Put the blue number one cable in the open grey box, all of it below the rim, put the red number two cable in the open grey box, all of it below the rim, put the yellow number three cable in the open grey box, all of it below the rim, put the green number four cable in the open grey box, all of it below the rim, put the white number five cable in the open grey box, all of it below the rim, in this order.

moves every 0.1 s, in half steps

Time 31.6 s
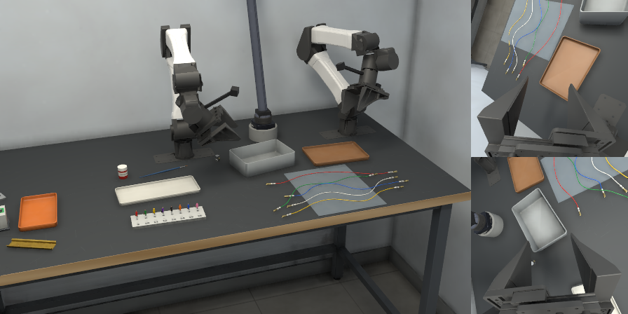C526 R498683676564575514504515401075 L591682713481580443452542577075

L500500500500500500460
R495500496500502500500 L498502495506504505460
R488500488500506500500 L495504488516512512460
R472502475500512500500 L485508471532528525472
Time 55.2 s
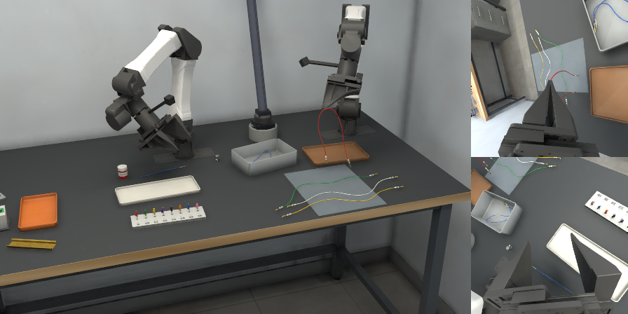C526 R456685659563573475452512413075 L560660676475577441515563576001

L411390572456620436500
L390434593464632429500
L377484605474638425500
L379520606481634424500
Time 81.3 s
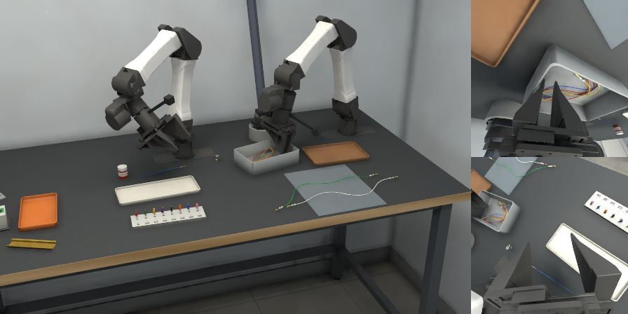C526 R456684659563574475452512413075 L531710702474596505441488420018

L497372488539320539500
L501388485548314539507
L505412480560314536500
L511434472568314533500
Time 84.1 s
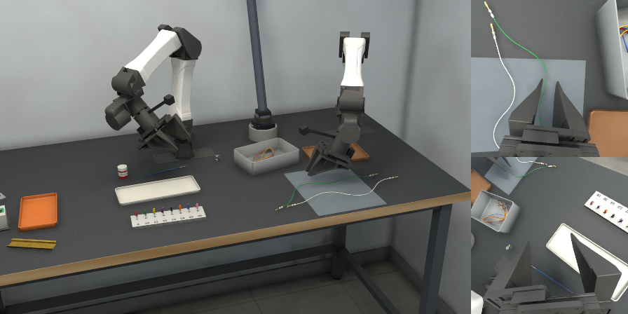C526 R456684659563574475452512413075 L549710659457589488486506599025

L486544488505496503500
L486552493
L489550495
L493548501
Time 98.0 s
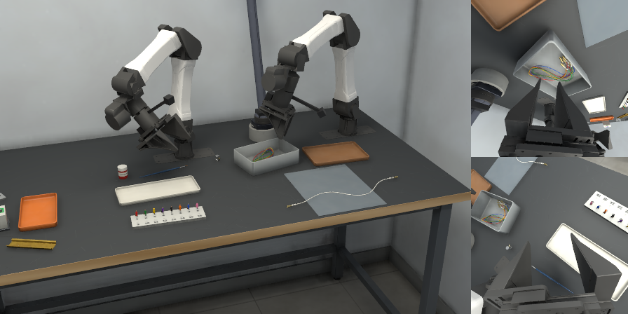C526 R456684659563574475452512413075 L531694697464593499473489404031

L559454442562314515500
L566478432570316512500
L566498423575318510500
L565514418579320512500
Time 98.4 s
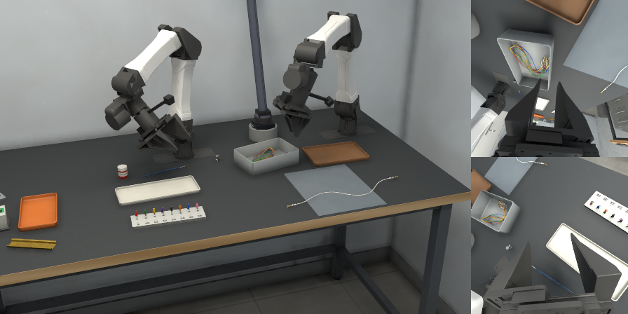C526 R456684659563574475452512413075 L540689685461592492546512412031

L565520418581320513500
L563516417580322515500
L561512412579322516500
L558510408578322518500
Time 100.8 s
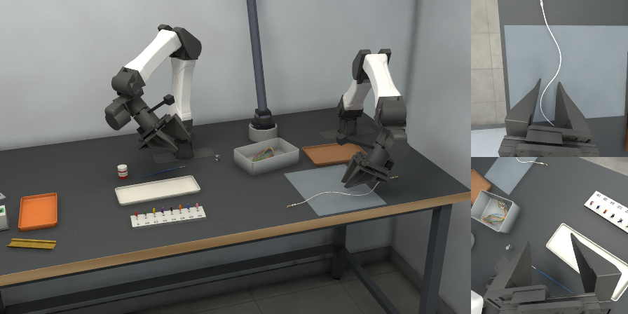C526 R456684659563574475452512413075 L573711640457590491491506599031

L486566506
L489564504
L490562502
L490558502501500503500
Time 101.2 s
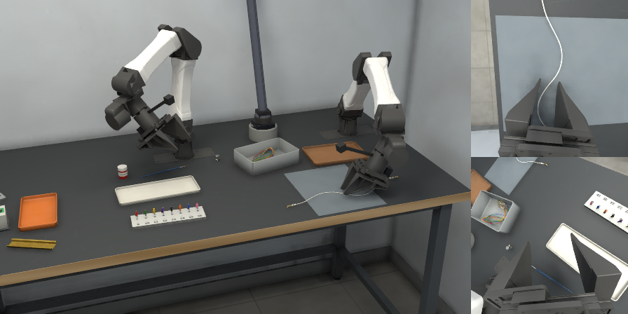C526 R456684659563574475452512413075 L573717641457590491490506599031

L490548502
hold
hold
L490538502503500499497
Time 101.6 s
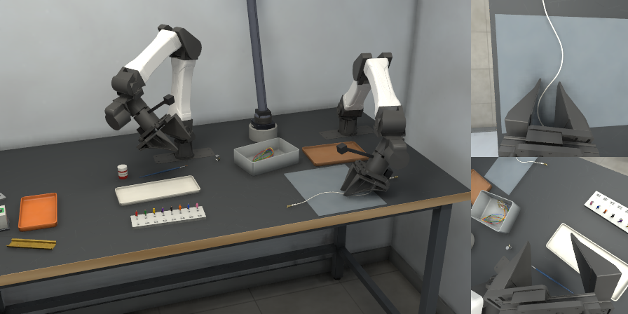C526 R456684659563574475452512413075 L573717641455589490490506599030

hold
L491538500501500498497
hold
L489538499501500498497
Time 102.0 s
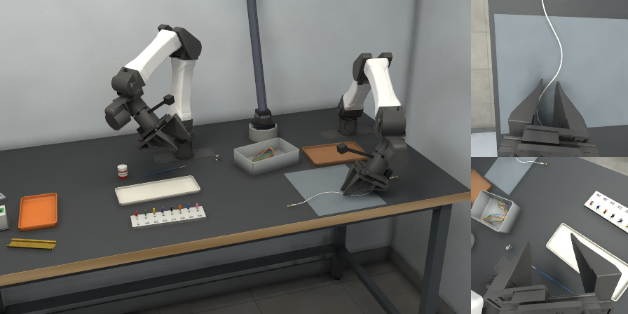C526 R456684659563574475452512413075 L573718641455589491490505599023

hold
L490538497501500498497
hold
L491538496500500496497
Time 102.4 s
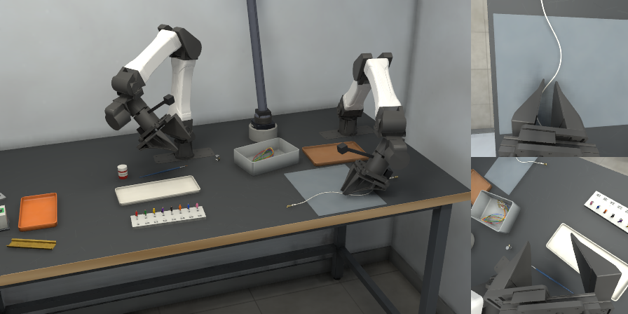C526 R456684659563574475452512413075 L573718642454589491490505599017

hold
L491538496500500496497
hold
L492538494499500497497
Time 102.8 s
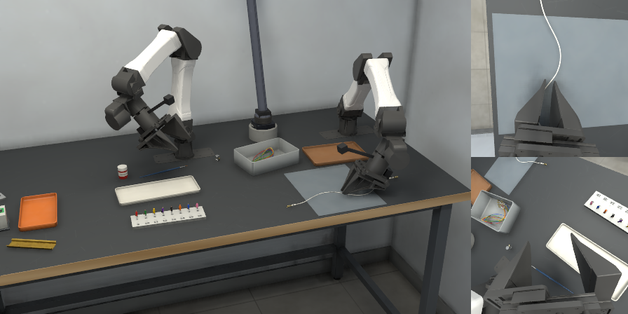C526 R456684659563574475452512413075 L573718642454589492490504599012

hold
L492538494497500496497
hold
L491538491497500496497
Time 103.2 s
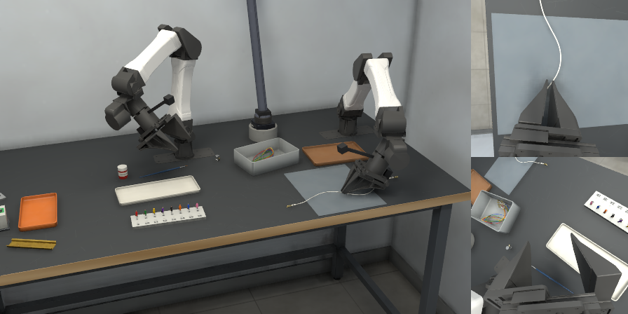C526 R456684659563574475452512413075 L572718642454588491490504599001

hold
hold
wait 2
L495520493
L496500494
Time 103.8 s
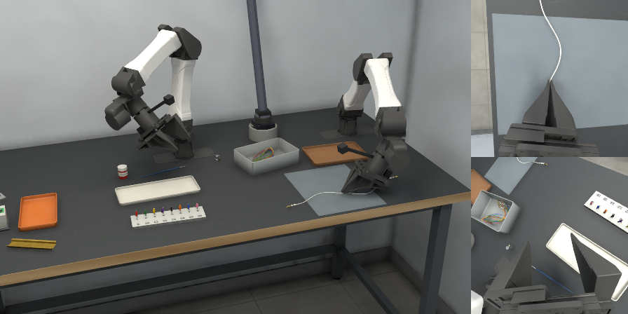C526 R456684659563574475452512413075 L572718642454588491490504599001

L499462493
L501420494495500491500
L499374488479492479500
L496328485461482465500
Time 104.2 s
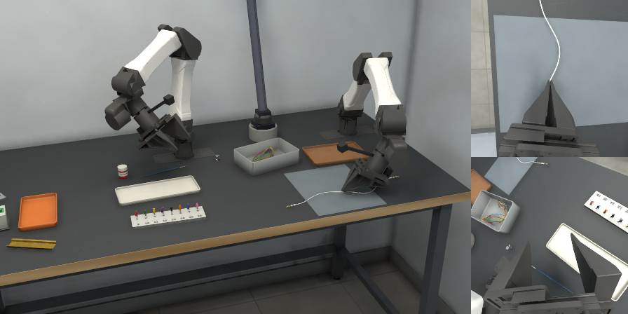C526 R456684659563574475452512413075 L573715642455589492490504599001

L489300486443472457500
L486292487433464456500
L487316485434462461500
L496356480443464470500
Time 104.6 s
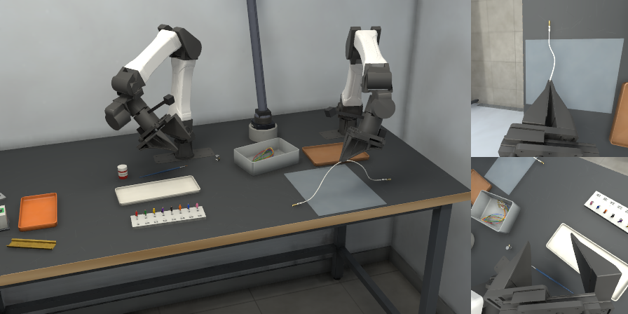C526 R456684659563574475452512413075 L569687642471589466485531594001

L508392479454472475500
L515408483463486480500
L514406489467498482500
L511394496467510482500
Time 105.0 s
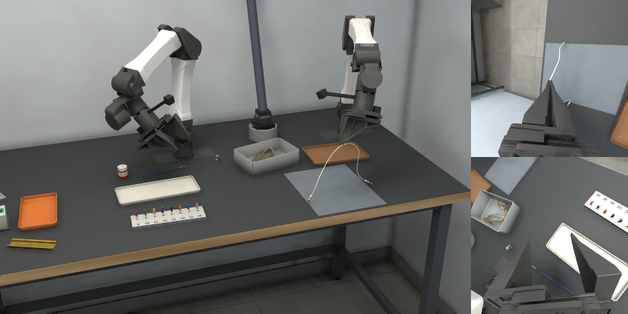C526 R456684659563574475452512413075 L570675640483584449481548585001

L506376501465518481500
L499354506460528476500
L486334529455542469500
L470330557455556460500
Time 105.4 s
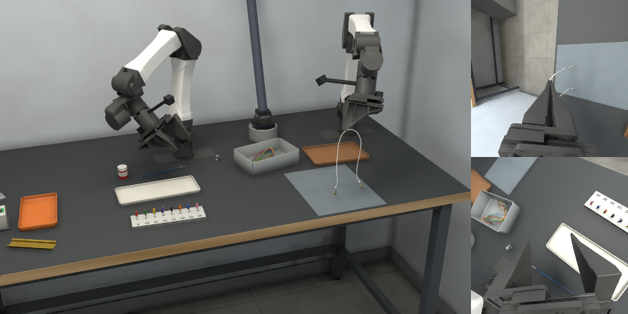C526 R456684659563574475452512413075 L570662638485578439490560579001

L443352599461572452500
L415386637469584445500
L399430666479594443500
L390472684487600440500
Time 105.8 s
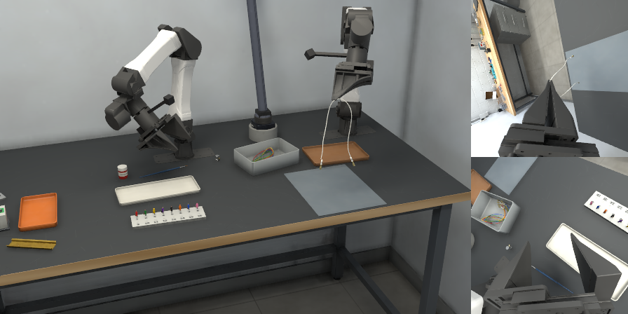C526 R456684659563574475452512413075 L561643649478569431524572565001

L389500691491604440500
L393516691493606441500
L398526686492606443500
L405532681493606445500
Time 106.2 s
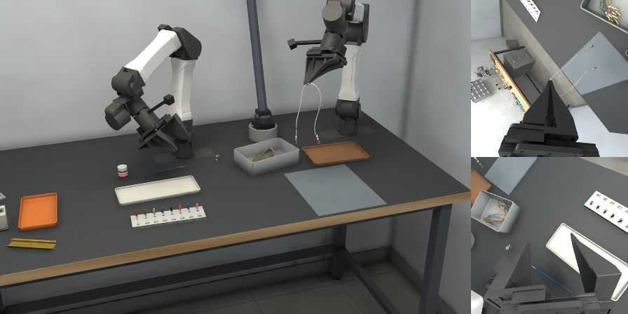C526 R456684659563574475452512413075 L543641672464571440563566541001

L416532666492602447500
L429530650492594454500
L445522627489584459500
L456514603487572467500
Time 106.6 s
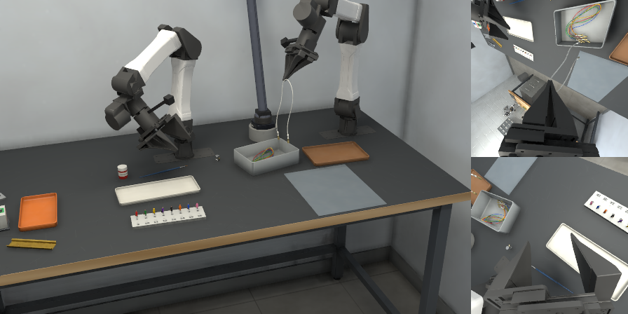C526 R456684659563574475452512413075 L530645694455578456585552506001

L468508575488558474500
L476508553490544480500
L484510532
hold
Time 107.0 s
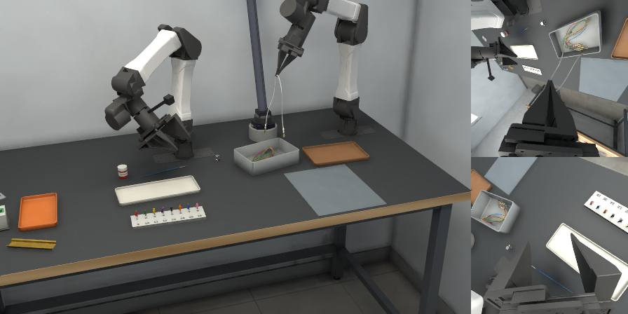C526 R456684659563574475452512413075 L525646703452580463588545484001

L498506508497510492500
hold
hold
hold
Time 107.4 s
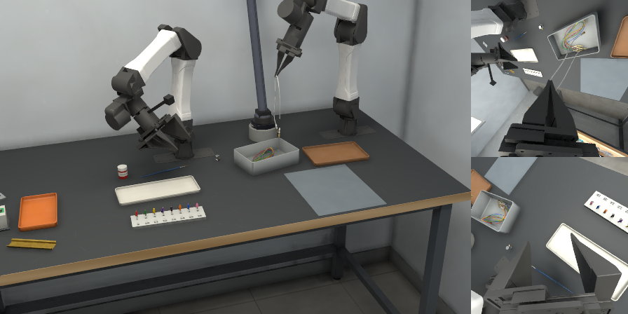C526 R456684659563574475452512413075 L525647704453581464588543481001

hold
hold
hold
hold
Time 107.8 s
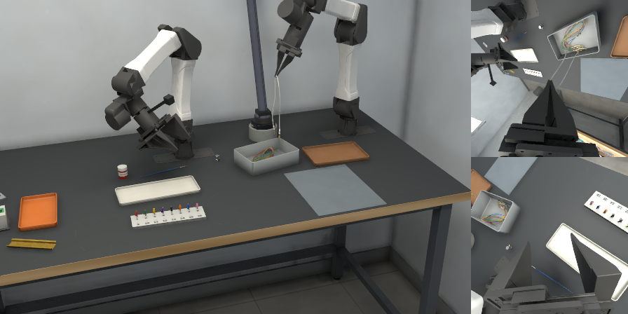C526 R456684659563574475452512413075 L525647704453581464588543480001

hold
hold
hold
hold
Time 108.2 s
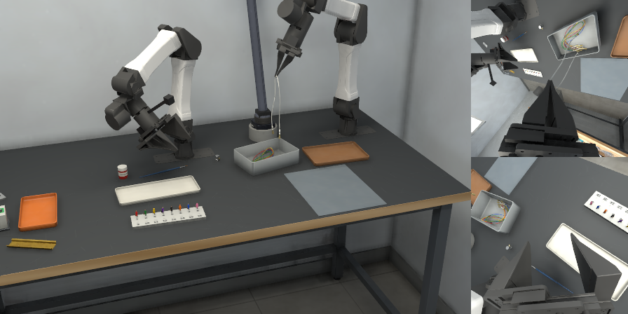C526 R456684659563574475452512413075 L525647704453581464588543480001

hold
hold
hold
hold
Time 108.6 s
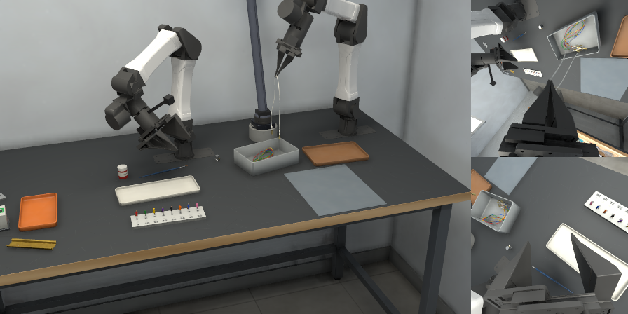C526 R456684659563574475452512413075 L525647704453581464588543480001

hold
hold
hold
L518534469487508491500
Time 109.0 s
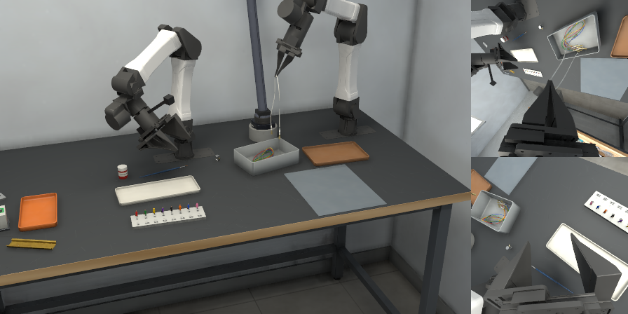C526 R456684659563574475452512413075 L525647704453581464588543480001

L530566439479508488500
L506602414490490493500
L470624398508468502500
L410608392520446519500
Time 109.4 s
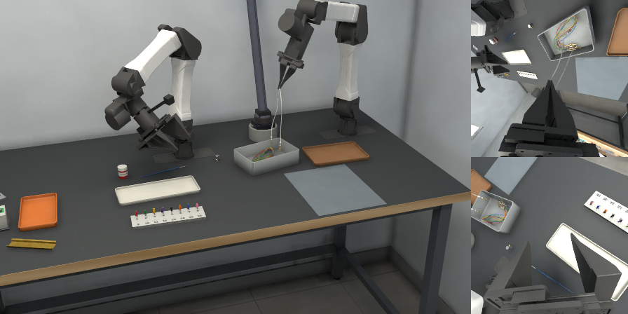C526 R456684659563574475452512413075 L528658699458583463591537481001

L356590389532432531500
L331590386538424536500
L325586383540422537500
L321562375530424544500
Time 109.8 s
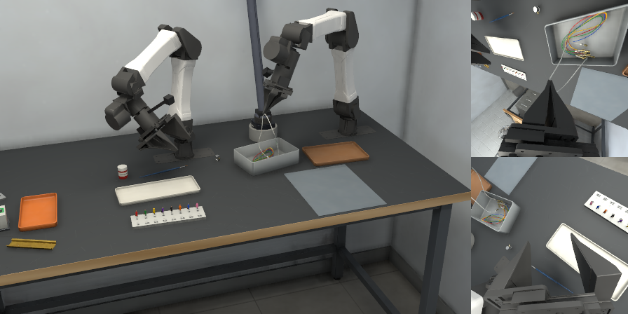C526 R456684659563574475452512413075 L512673686461586466589544510001

L322544368518432549500
L338542376509446545500
L362546395499468533500
L409550444487512505500
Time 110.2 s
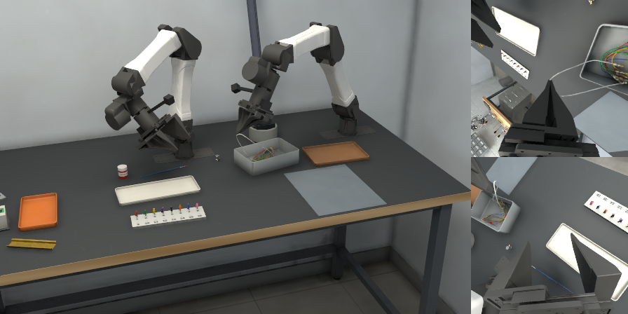C526 R456684659563574475452512413075 L492680671457582463575556535001

L457548497472560475500
L499536542458602448500
L531526573450634429500
L545518586447650421500
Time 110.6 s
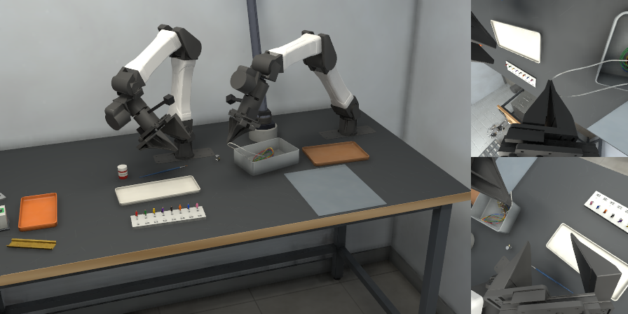C526 R456684659563574475452512413075 L487685670455582464585551510001

L549518586447658418500
L544518579442658423500
L535516569436658431500
L526510561431656440500
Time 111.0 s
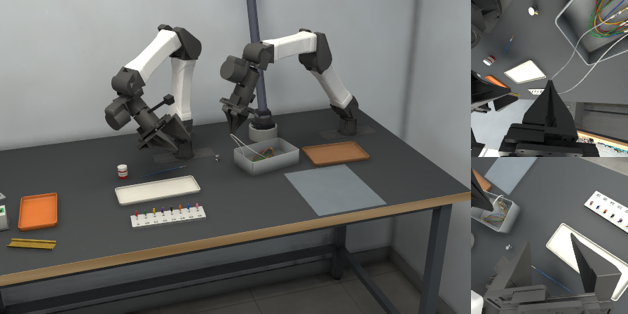C526 R456684659563574475452512413075 L490685681459586470582520447001

L518498558426656451500
L520484563423658458500
L518464562421658466500
L523462553416658472500
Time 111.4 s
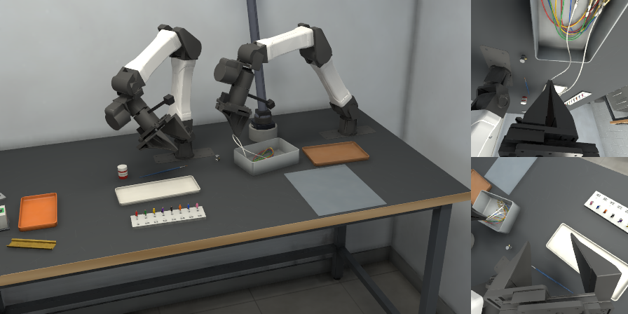C526 R456684659563574475452512413075 L494690693462589475534488407001

L534480544417660473500
L575530543438666463500
L616580545465672449500
L632608544484670446500
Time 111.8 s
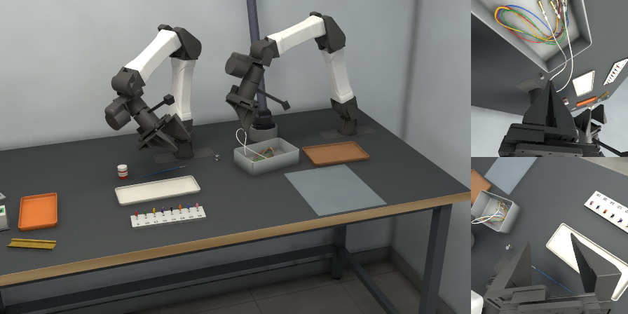C526 R456684659563574475452512413075 L503691701459589478469464412001

L633620538505658449500
L627618527526620457500
L613606515538578467500
L581578502531544477500
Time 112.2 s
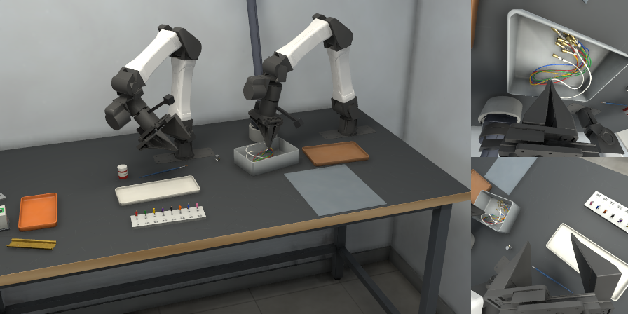C526 R456684659563574475452512413075 L521707704476597501421481442001

L552560494520522486500
L533548496
hold
hold
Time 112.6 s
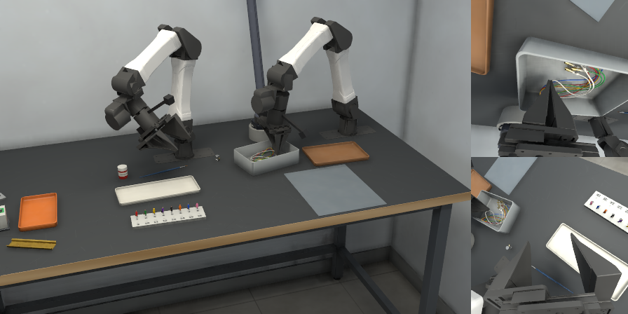C526 R456684659563574475452512413075 L526713702481598509416489447001

hold
hold
hold
hold
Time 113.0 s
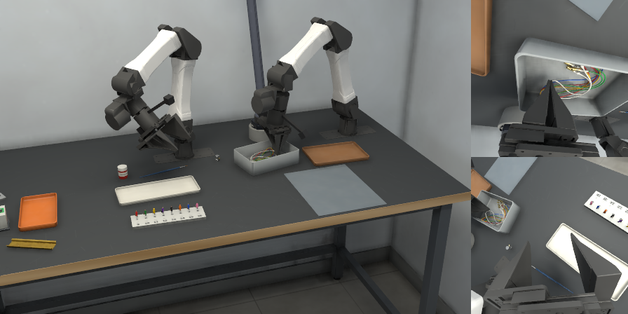C526 R456684659563574475452512413075 L526713702481598509415488448001

hold
hold
hold
L509516504504500495517
